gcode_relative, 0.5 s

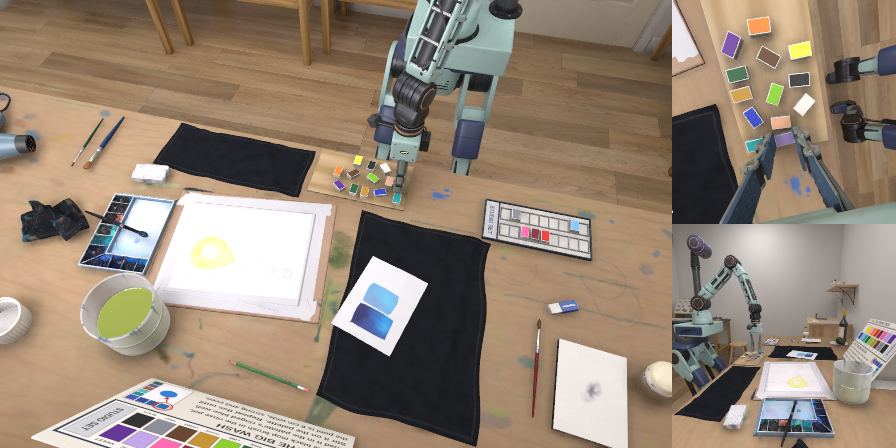R 442 -41 33, 0 0 -100, -100 -5 0, 30. Base. Camera 1176 5 936, -52 -16 -84, -26 97 -2

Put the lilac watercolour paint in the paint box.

G91 G1 X0.6 Y2.5 Z16.2 A0.0 B0.0 C0.0 S19.2
